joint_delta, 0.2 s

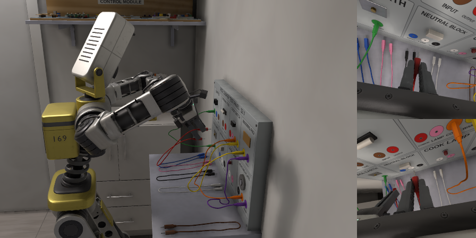R joints 129 31 -109 120 -97 68 -77, 452 -63 255, 60 11 -80, -12 -97 -22, 11. L joints 98 37 -95 120 63 -69 86, 467 51 169, 54 -26 -80, -12 -97 23, 11. Torso joints 420. Base. Camera 91 -1164 685, 22 92 -32, 97 -23 1

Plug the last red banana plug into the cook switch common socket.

R509570522503523470467489 L520479549476554515514489 B500500500
